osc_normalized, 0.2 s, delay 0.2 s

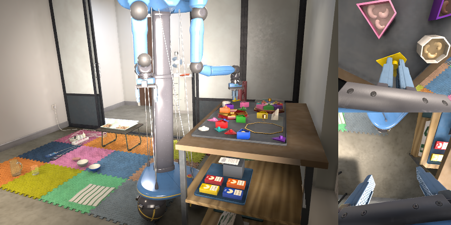R 387 -243 1002, 1 0 -100, 50 86 0, 94. L 133 547 876, 0 1 -100, -37 -93 -1, 13. Base. Camera 1707 -623 1268, -90 35 -25, 37 93 -5

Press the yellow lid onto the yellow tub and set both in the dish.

[0.000, 0.000, 0.000, 0.000, 0.000, 0.000, -1.00, 0.214, -0.044, 0.083, 0.004, 0.002, -0.406, 1.00, 0.000, 0.000, 0.000]
